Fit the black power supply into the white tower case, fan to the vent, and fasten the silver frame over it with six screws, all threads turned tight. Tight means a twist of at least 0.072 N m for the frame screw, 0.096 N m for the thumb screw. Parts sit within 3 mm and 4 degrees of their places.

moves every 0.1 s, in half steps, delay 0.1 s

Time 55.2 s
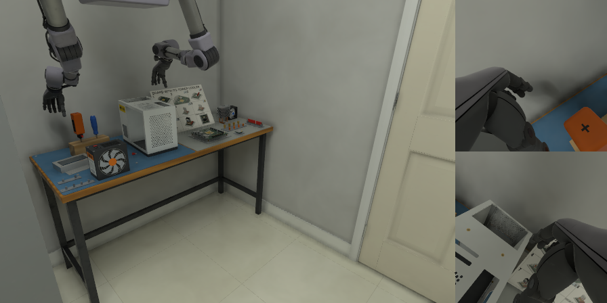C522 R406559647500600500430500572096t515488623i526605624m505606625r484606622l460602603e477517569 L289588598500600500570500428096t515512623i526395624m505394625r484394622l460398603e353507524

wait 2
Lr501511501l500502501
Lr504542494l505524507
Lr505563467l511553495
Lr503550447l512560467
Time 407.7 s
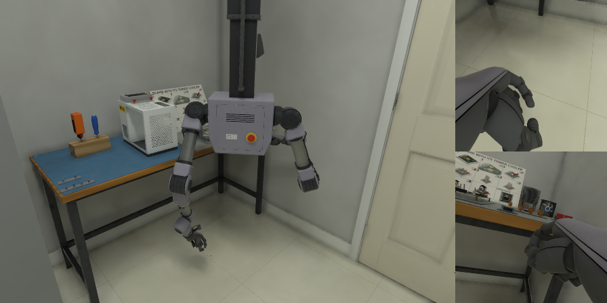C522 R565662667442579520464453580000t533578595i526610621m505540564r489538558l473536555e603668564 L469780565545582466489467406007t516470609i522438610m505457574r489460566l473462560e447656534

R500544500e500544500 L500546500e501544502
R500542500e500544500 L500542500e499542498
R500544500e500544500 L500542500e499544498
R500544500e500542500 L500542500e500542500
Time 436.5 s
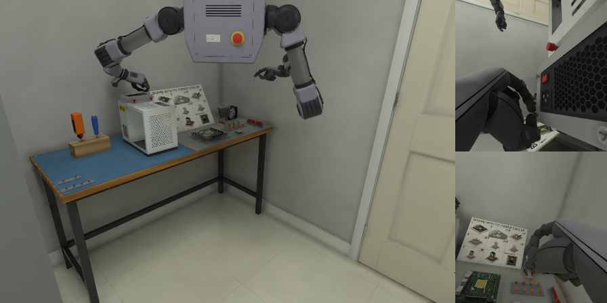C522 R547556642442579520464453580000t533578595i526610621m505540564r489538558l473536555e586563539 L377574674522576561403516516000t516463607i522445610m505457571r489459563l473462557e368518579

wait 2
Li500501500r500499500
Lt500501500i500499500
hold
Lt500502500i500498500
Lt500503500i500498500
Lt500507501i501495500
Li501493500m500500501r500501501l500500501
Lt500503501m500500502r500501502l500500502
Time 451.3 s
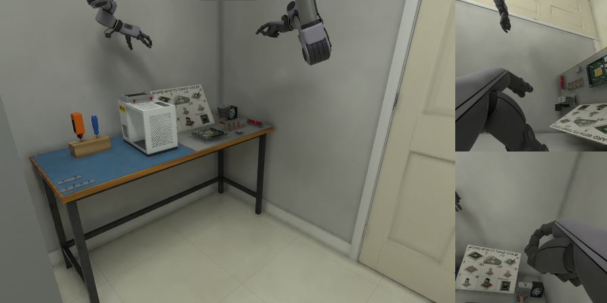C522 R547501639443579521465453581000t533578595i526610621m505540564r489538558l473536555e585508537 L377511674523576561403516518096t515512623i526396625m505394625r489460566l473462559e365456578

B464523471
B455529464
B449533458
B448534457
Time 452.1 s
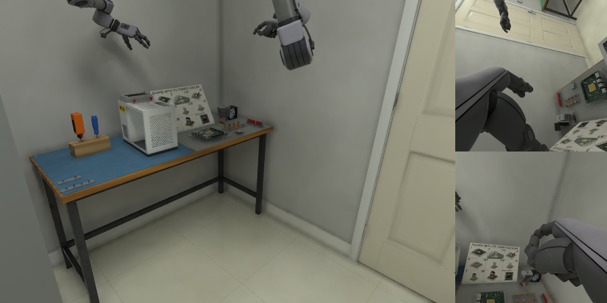C522 R536501598448579532482453586000t533578595i526610621m505540564r489538558l473536555e553508489 L377512665535576555408516536096t515512623i526396625m505394625r489460566l473462559e345456574

hold
hold
hold
hold
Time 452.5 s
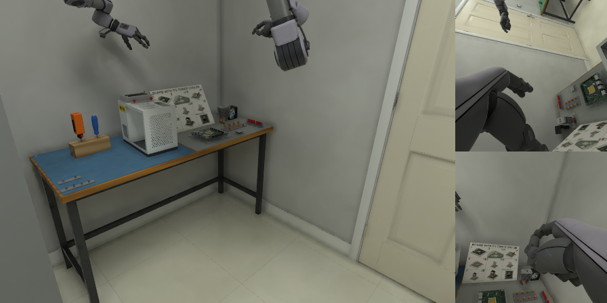C522 R536501596448579533483453586000t533578595i526610621m505540564r489538558l473536555e551508487 L377511665535576555408516537096t515512623i526396625m505394625r489460566l473462559e344456574

hold
hold
hold
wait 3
L502502501493496504500t500494502i500501501m500501500
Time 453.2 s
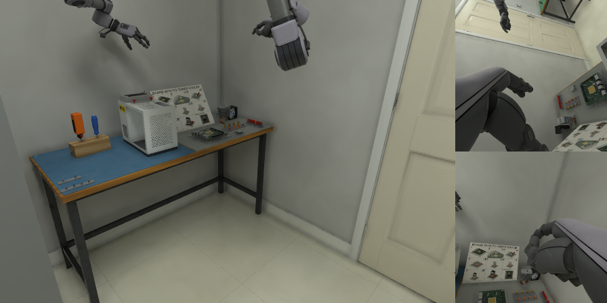C522 R536501596448579533482453586000t533578595i526610621m505540564r489538558l473536555e551508487 L377511665535576555408516537096t515512623i526396625m505394625r489460566l473462559e344456574

L505506503484488508500t500491502i500505501m500504500
L509516502474478513500t500488501i499508501m500508500
L512526499467470515500t500489500i499509500m500510500
L517536493460462519500t500491500i499510500m500511500
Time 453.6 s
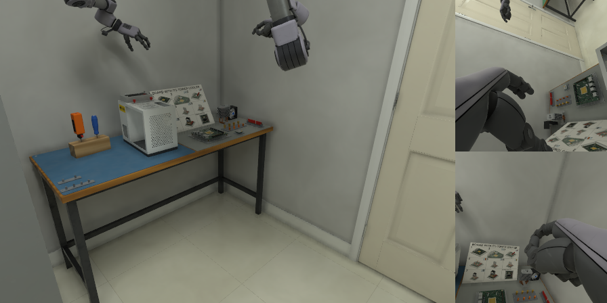C522 R535501596448579533483453587000t533578595i526610621m505540564r489538558l473536555e551508487 L378515665522587545403513522081t515499625i525404626m505402625r489460566l473462559e345458573

L518542491458456521500t500491500i499510500m500511500
L518546489462452522500t500490500i499510500m500511500
L520548489466448521500t500489500i499510500m500510500
L520550489471444522500t500491500i499510500m500510500
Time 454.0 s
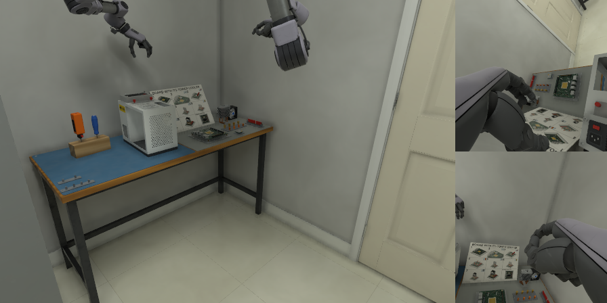C522 R535501596448579533482453587000t533578595i526610621m505540564r489538558l473536555e551508487 L381526661494598519402498482052t515486625i524419626m505417625r489460566l473462559e348466572

L517550487475442521500t500491500i499510500m500511500
L517552487480440520500t500491500i499510500m500511500
L517554485486438516500t500490500i499511500m500511500
L517558485491434515500t500496500i499507500m500505500
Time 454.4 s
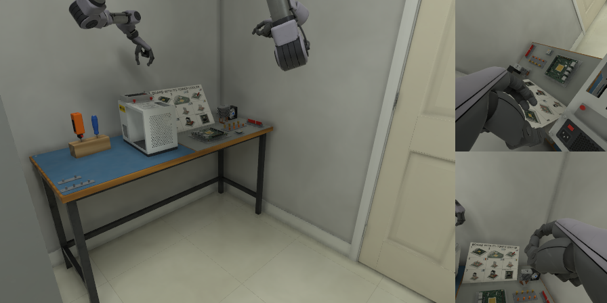C522 R536501596448579533482453587000t533578595i526610621m505540564r489538558l473536555e551508487 L384535659479598501416483449031t515476625i522430626m505429626r489460566l473462559e357481568

L516558483495434514500t500496500i500505500m500505500
L516560481503434510500t500497499i500503499m500502499
L516560481508436508500r500500499l500500499
L513564480516436504500m500503500r500501500l500501500
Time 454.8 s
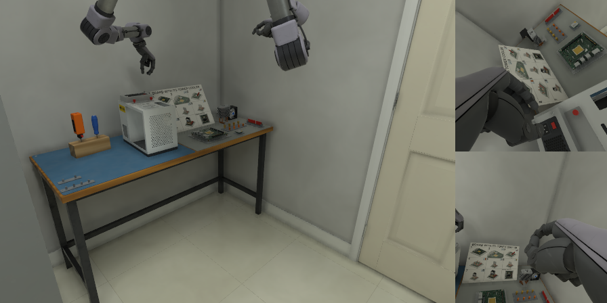C522 R535501596448579533483453587000t533578595i526610621m505540564r489538558l473536555e551508487 L387549654475596490455479413021t515471624i522436625m505434625r489460566l473462559e369495561

L515566479521438501500t500499500m500501500r500500499
L512568474526442495500t500499500r500500499l500500499
L514568476530444490500m500499500r500499498
L512566476534450487500
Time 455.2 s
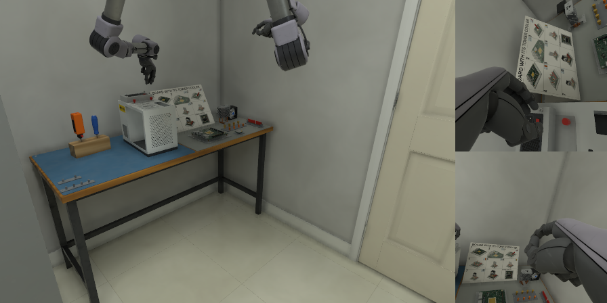C522 R536501596448579533482453587000t533578595i526610621m505540564r489538558l473536555e551508487 L390561651481598498489495401020t515471624i522436625m505435625r489460564l473462558e381505548

L509560479533458485500r500500499l500500499
L506548484524472489500
L502532491515484494500
L501516498507494496500
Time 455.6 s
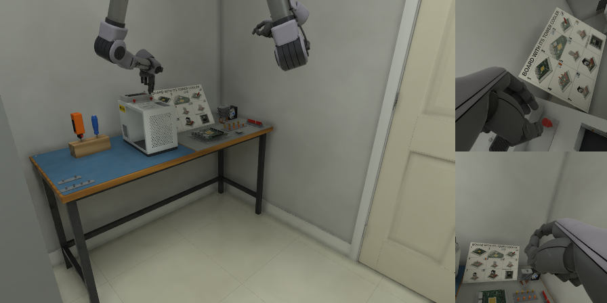C522 R536501596448579533482453586000t533578595i526610621m505540564r489538558l473536555e551508487 L392571648488598512512514402020t515470624i522436625m505434625r489460564l473462557e388509540

L499510498503496497500
hold
L500502500
hold
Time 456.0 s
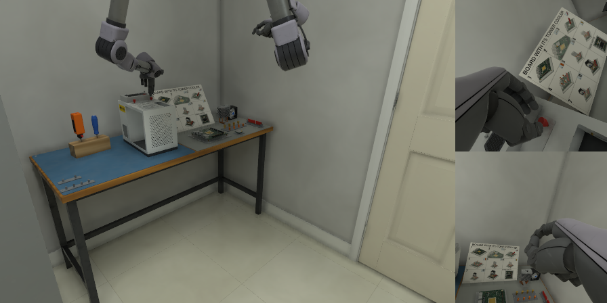C522 R536501596448579533483453587000t533578595i526610621m505540564r489538558l473536555e551508487 L392572648489599513513514402020t515470624i522436625m505434625r489460564l473462557e388509540

hold
L501504502505466495500
L502508501508430492500
L507512502511402487500
L503512503513388486500
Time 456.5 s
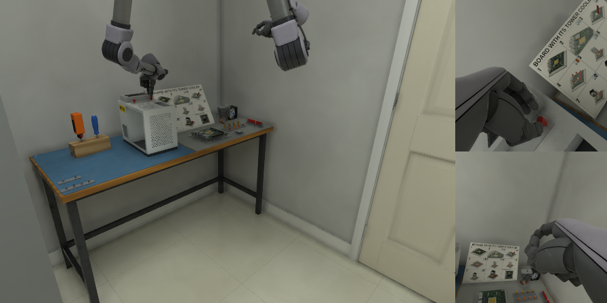C522 R535501596448579533483453587000t533578595i526610621m505540564r489538558l473536555e551508487 L393573648489599513561517422020t515470624i522436625m505434625r489460564l473462557e397512542

L499512504514378484500
L501512502515378486500
L498510501513378486500
L501510502512376484500
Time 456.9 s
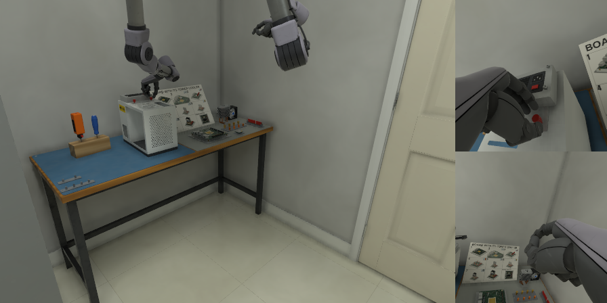C522 R536501596448579533483453586000t533578595i526610621m505540564r489538558l473536555e551508487 L392576648489598514599511497020t515470624i522436625m505434625r489460564l473462557e413511560

L499506502512378484500
L500506500512380484500
L499502498509392485500
L498500499507412488500
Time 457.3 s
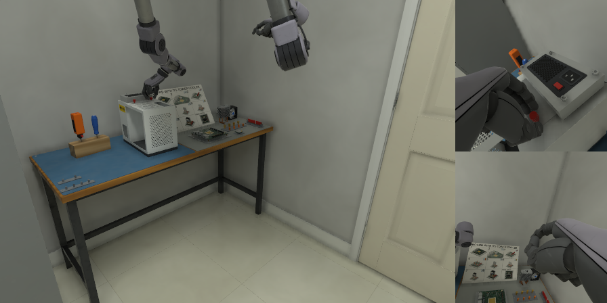C522 R536501596448579533483453586000t533578595i526610621m505540564r489538558l473536555e551508487 L392577648489598514577500564020t515470624i522436625m505434625r489460564l473462557e419502582

L498500499504444493500
L499500498
hold
hold
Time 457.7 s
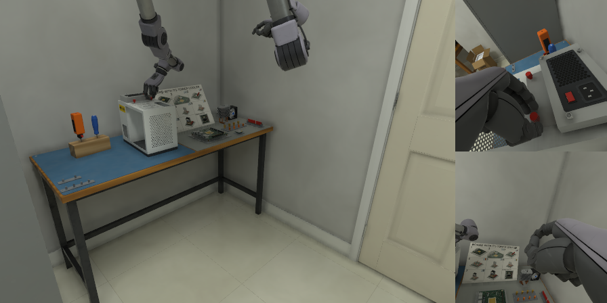C522 R536501596448579533483453586000t533578595i526610621m505540564r489538558l473536555e551508487 L392577648488598513559496580020t515470624i522436625m505434625r489460564l473462557e419498588

Lm500501500r500500503l500500502
Lt500496500i500504500m500504500
Lr500500502
Li500504500m500504500
Lt500497500i500504500m500504500
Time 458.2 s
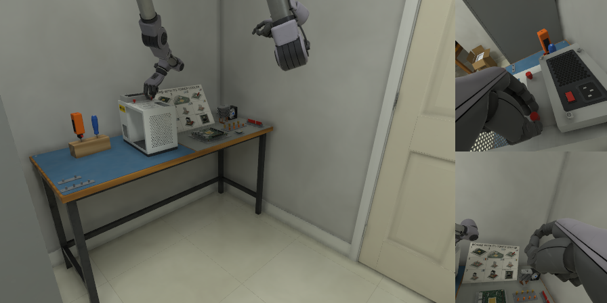C522 R536501596448579533482453586000t533578595i526610621m505540564r489538558l473536555e551508487 L392577648488598513559496580013t515467624i522440625m505438625r489460566l473462559e419498588

Lt500497500i500504500m500504500
Lt500496500i500502500m500505500
Lt500501500i500499500m500505500
Lm500505500
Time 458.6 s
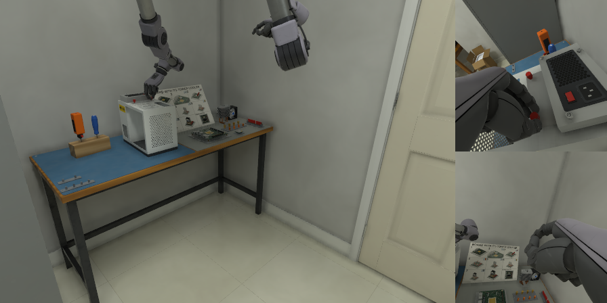C522 R536501596448579533482453586000t533578595i526610621m505540564r489538558l473536555e551508487 L392577648488598513559496580009t515466625i521441626m505443625r489460566l473462559e419498588

Lt500498500i500502500m500500499
Lt501492498i500504499m500501499r500500499l500500499
Lt501491498i500505499m500502499r500500497l500500497
L500500500500504500500t501491497i500505498m500504498
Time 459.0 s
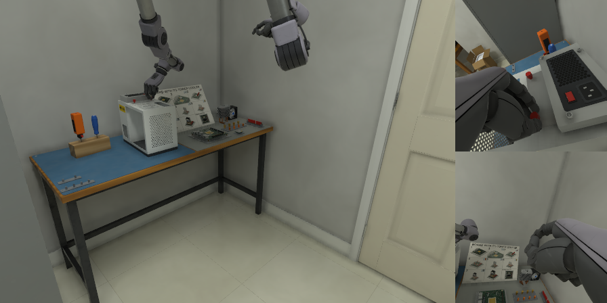C522 R536501596448579533483453586000t533578595i526610621m505540564r489538558l473536555e551508487 L392577648488598513559496580007t515465624i521442626m505444625r489460565l473462558e419498588

L500500500497532505500r500500497l500500498
L500500500492564508500t501491497i500506498r500500497l500500498
L500500500489590513500m500503499l500500498
L501500502490606515500t500490497i499507498r500500497l500500498
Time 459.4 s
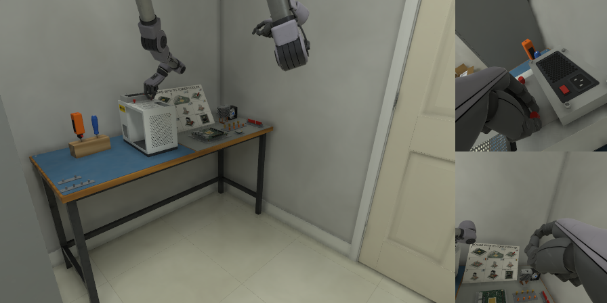C522 R536501596448579533482453586000t533578595i526610621m505540564r489538558l473536555e551508487 L392577648489599513590505543006t515464624i521441626m505445625r489460561l473462555e419504579

L502500499488614516500t500489497m500504499l500499498
L502500499488614516500t501488497i499509497m500505498r500499497l500499498
L502500499488616516500r500499497l500499498
L502500499490614515500l500499498
